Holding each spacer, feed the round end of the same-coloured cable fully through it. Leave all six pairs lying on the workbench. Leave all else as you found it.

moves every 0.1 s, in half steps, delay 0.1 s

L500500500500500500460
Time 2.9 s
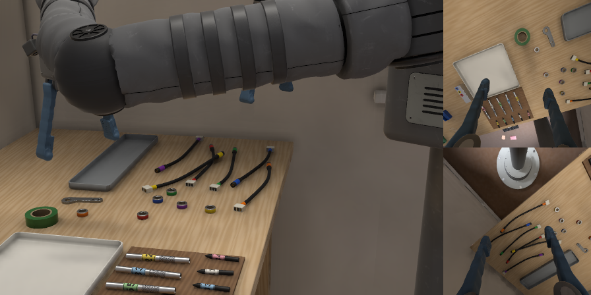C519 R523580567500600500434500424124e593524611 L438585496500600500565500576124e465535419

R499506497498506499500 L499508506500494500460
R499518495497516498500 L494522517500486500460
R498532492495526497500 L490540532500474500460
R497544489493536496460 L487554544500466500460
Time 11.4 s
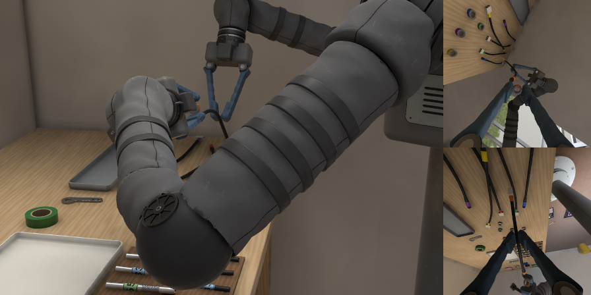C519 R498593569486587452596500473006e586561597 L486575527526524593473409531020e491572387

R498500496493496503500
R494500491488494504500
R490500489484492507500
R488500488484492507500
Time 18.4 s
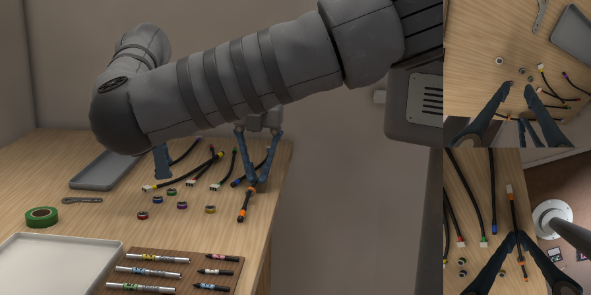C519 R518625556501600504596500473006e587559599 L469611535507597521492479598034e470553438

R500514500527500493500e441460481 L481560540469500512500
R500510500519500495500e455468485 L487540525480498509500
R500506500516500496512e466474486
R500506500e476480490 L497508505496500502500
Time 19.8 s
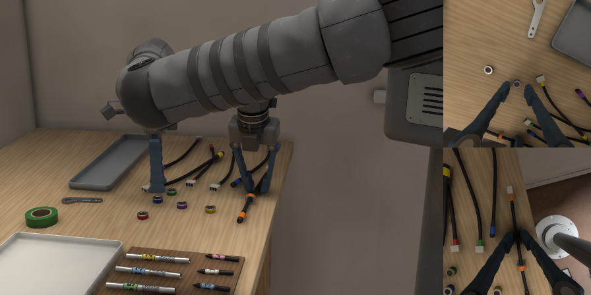C519 R518628556507597525596500473018e573548595 L465622542500600500493500600034e476552460

R507436562500506500500
R512452596498508499500
R515466614498510499500
R517478627500510500500
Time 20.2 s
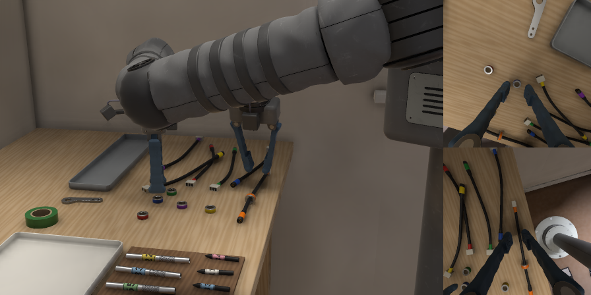C519 R519618563507597525596500471022e576537600 L465622542500600500493500600034e476552460

R517486630500510500500
R517498630500512500500
R517510623500512500500
R513518602
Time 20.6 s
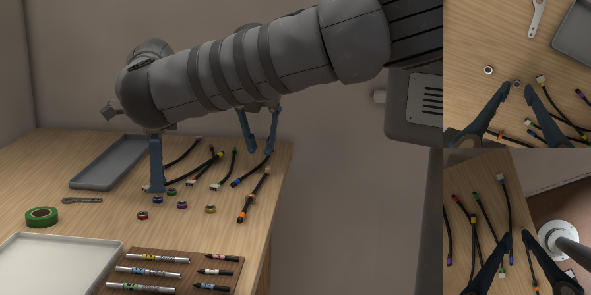C519 R521615584509597524594500465022e587534607 L465622542500600500493500600034e476552460

R512520577503506499500
R505524545
R501526522
R499522509
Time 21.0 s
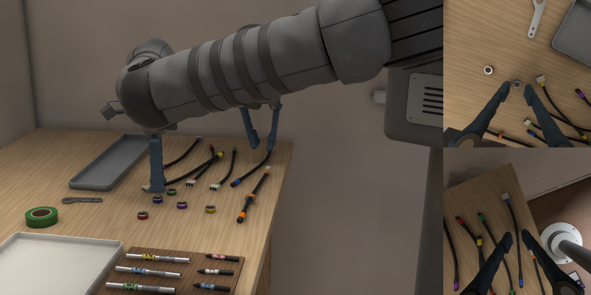C519 R523618597510597524592500461022e593535610 L465622542500600500493500600034e476552460

R499512502
hold
hold
hold
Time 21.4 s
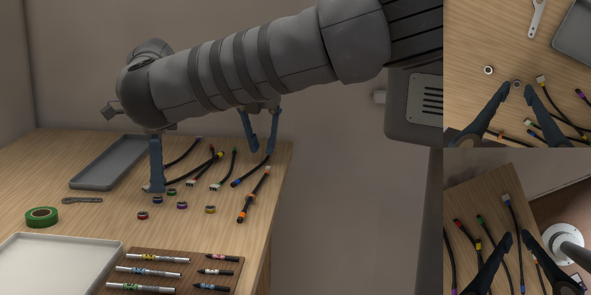C519 R523621599510596524592500461022e592536609 L465622542500600500493500600034e476552460

R502518504499502502500 L500518500
R504536505 L497536501
R506548506 L498548499
R502548504500502500500 L498546499
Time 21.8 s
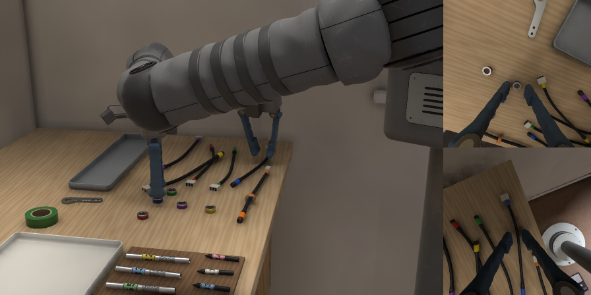C519 R524624599510597524592500460022e593538609 L465625542500600500493500600034e476553460

R501534503 L500532500
R499520502500500500478 L502520501502500501467
hold
R500508500 L500508500
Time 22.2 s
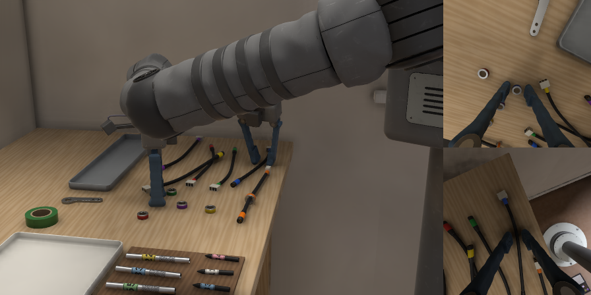C519 R524629599510597524592500460022e593541608 L465629542500600500493500600034e478556460

hold
hold
L500508500
hold
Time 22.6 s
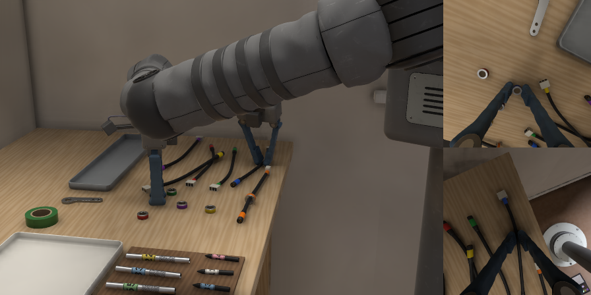C519 R524629599510597524592500460005e593541608 L465629542500600500493500600020e477556460

hold
R502478501 L500480500504500498500
R499448502 L501452498509500496500
R489412498496500502500 L504422498522500495500
R477394491488498504500 L505408496533500492500
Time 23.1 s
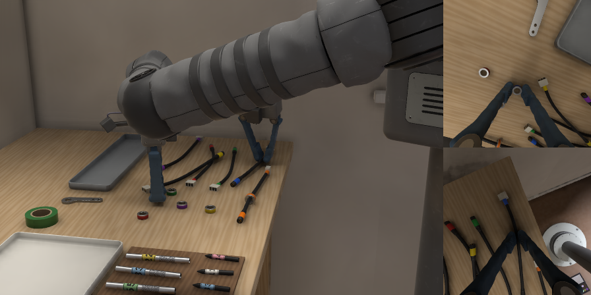C519 R524625599510597524592500460005e593540609 L465626542501600503493497600020e477555459

R455402482477496507500 L507414497541500487500
R435420472466494510500 L508424495544500485500
R419436467459492513500 L508432495547500484500
R411448465456492515500 L505438496549500485500
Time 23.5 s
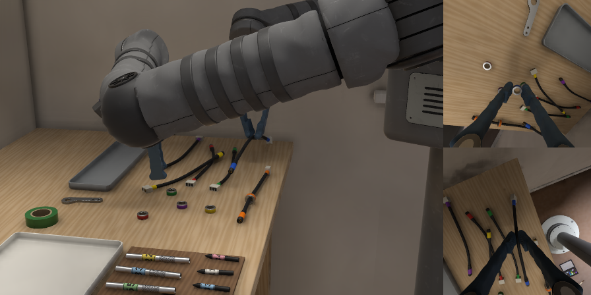C519 R516610597506599512593499462005e593533610 L466612542506597525492476597020e472554445

R410454464454492519500 L505440496549500485500e506534405
R410458464454492519500 L505440496548500487500
R411460465454492519500 L506440494548500487500
R410460467455492517500 L506440494548500487500
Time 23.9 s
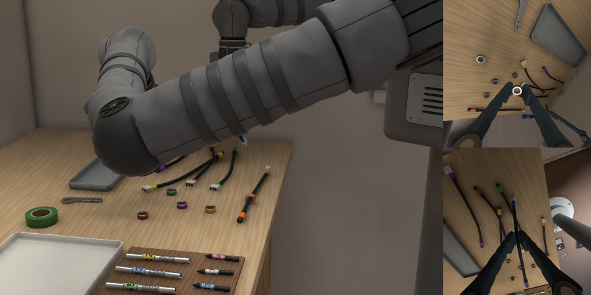C519 R502603591497599486594498467005e588534608 L467603541514586549489452587020e472558430

R410460467455492517500 L506442494548500487500
R413462466457492516500 L506442494549500485500
R427466470463494515500 L506440494549500485500
R442472476471496513500 L506440494548500487500
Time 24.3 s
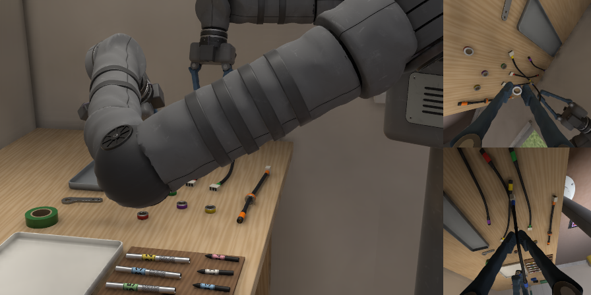C519 R488596586490592462596499472005e579536603 L468593540519569569485432572020e475563417

R463482480 L506440494548500487500
R478488482490500505500 L504440493549500488500
R489494484496500502500 L504440493548500487500
R495496490 L504442493548500487500
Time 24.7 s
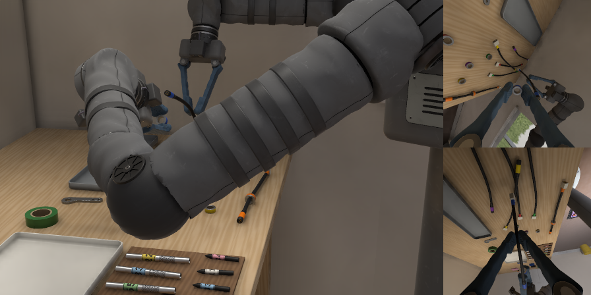C519 R482593582487587453596500473005e573536599 L469584539524548585479417552020e480569408

R497498493 L504450493539500489500
L503460495531500491500
L501476498520500494500
L502488504
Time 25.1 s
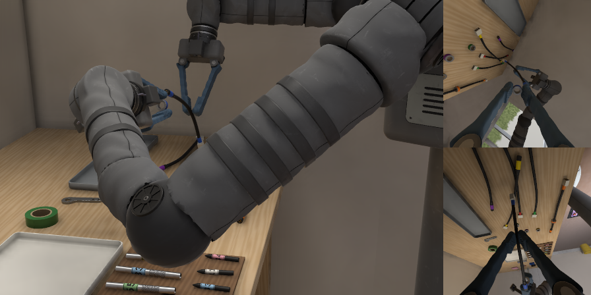C519 R481593581486587453596500473005e573536598 L470576538526527593474410534020e485575404

hold
L501500505
hold
hold
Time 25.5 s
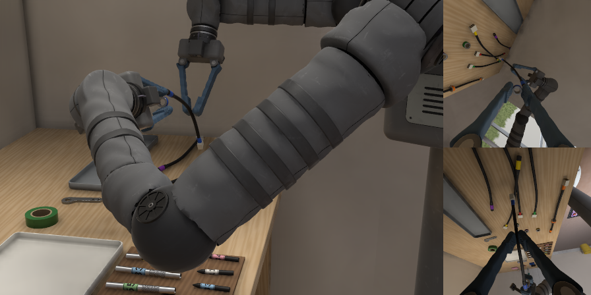C519 R482593581486587453596500473005e573536598 L470575539526524593473409531020e487577404

hold
hold
R498500499505498499500
R498502496511498497500
R496504495515496498500
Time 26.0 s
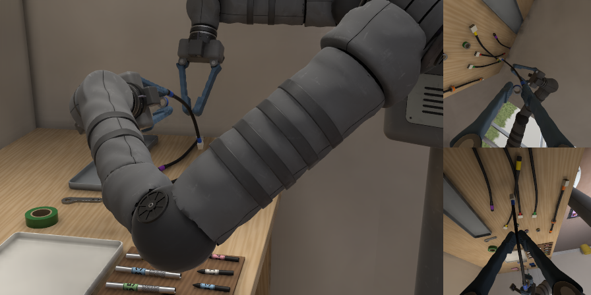C519 R481593581487588454596500473005e573536598 L470575539526524593473409531020e487577404

R496506495515496498500
R498504496
hold
R500500496
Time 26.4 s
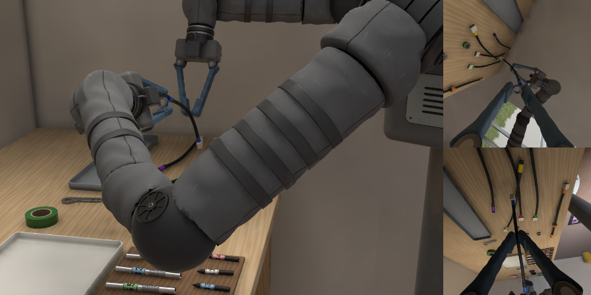C519 R481594580489591460597501475005e571535598 L470575539526524593473409531020e487577404

R499500497
hold
hold
hold
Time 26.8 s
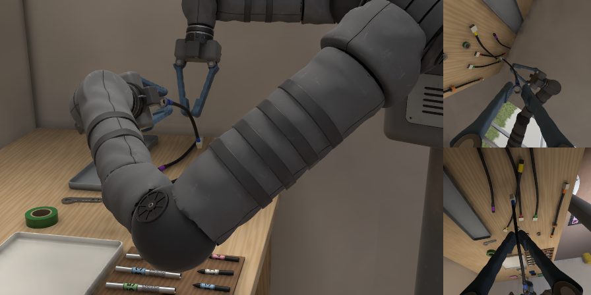C519 R481594580489591460597501475005e571535598 L470575539526524593473409531020e487577404

hold
R499498490
R497498482
R495496478
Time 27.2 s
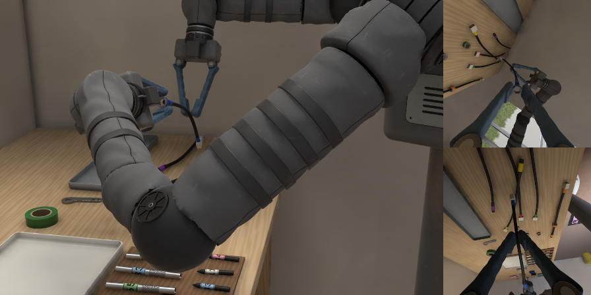C519 R481594579489591460597501475005e571535598 L470575539526524593473409531020e487577404

R495496481
R496496484
R497496486
R497496486
